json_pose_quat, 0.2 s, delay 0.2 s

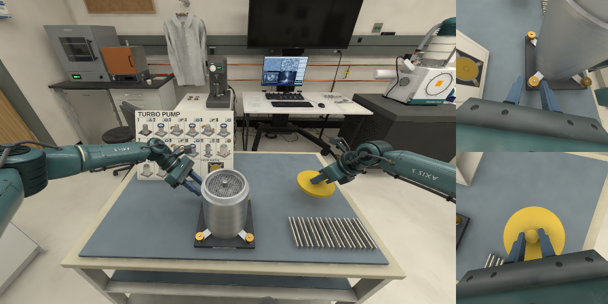R 634 -208 113, 38 35 -86, 68 -74 0, 26. L 531 203 86, -1 -71 -71, -100 3 -1, 34. Base. Head 11 34. Camera 116 17 549, 81 16 -57, 20 -98 0
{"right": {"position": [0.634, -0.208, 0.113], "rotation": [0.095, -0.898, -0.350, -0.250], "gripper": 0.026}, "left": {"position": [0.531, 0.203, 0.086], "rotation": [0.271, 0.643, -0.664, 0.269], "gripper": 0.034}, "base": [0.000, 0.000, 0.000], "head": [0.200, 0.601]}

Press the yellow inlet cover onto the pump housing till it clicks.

{"right": {"position": [0.597, -0.145, 0.188], "rotation": [0.103, -0.887, -0.379, -0.243], "gripper": 0.000}, "left": {"position": [0.531, 0.203, 0.085]}}
